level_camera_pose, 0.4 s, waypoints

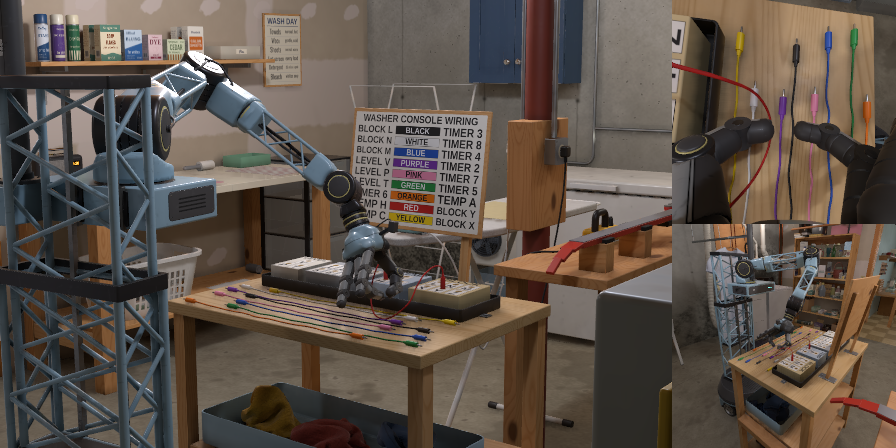R 110 546 2268, 35 85 -39, -64 -9 -77, 20, tips 0 -23 158, 30 125 157, 0 21 160, -30 125 157. Base. Camera 607, 0 16 99, 100 1 0
R528637817535585461436491423020t500500500i500500500m500500500r500500500 B500500500

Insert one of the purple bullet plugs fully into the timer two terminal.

R533646812561557445442486420021r500501500
